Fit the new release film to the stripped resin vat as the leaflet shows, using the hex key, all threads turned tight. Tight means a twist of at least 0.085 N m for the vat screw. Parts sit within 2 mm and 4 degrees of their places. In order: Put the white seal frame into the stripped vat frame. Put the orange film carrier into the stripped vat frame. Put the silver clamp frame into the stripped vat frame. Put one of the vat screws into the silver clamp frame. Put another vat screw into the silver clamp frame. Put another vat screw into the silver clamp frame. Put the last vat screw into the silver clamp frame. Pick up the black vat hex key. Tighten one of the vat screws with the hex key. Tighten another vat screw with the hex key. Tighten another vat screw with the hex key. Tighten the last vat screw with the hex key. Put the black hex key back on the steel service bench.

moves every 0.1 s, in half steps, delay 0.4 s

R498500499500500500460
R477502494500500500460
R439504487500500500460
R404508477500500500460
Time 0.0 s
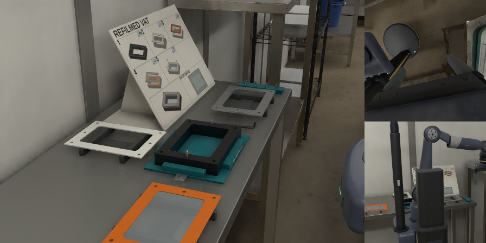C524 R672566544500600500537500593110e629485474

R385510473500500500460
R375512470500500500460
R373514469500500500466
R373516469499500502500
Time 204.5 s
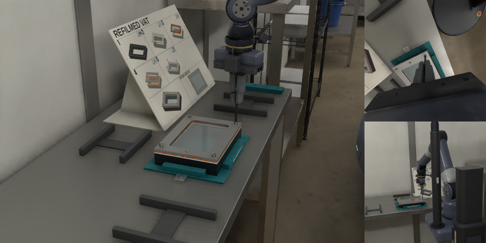C524 R538605514500600500585500447005e603492508

hold
hold
R502502501499478497500
R503500499501452498500
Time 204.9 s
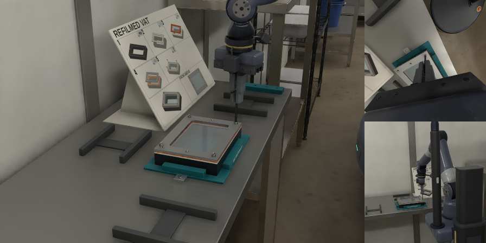C524 R537605514500600500579500439005e603492508

R496488494500448500500
R485474489500448500500
R473468481500432500500
R468474477500410500500
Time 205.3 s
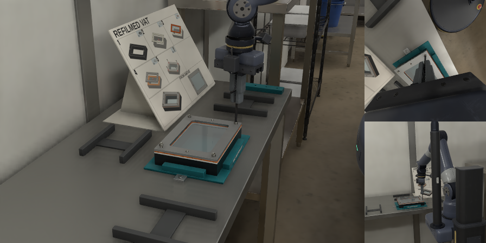C524 R538605514500600500585500447005e603492508

R468482477500398500500
R468486477500396500500
R469488477500396500500
R473492481500398500500
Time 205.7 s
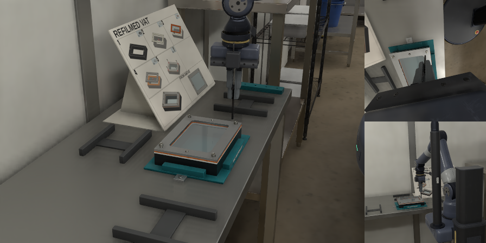C524 R533601511500600501600500493005e602493506

R473492481500396500500
R473492481500396500500
R475494481500398500500
R475496481499398502500
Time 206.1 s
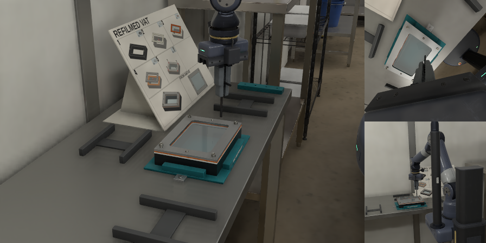C524 R526598506500600500576499565005e598495505

R475496481500396500500
R474496483500398500500
R474496483500396500500
R476496482500396500500
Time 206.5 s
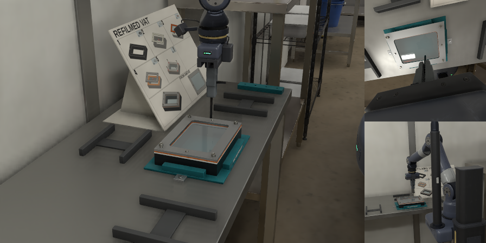C524 R520597502500600500507500600005e594497503

R475496481499396502500
R475496481499396502500
R474496483501396503500
R475498481502398501500
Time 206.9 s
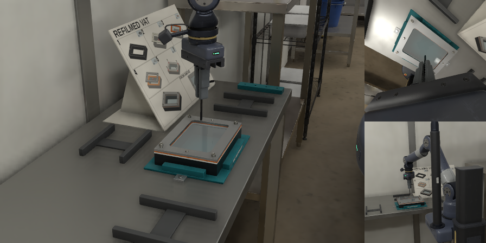C524 R513596498500600500435500576005e590501501

R473500481500396500500
R471500480500398500500
R471500480499396502500
R469502477499396502500
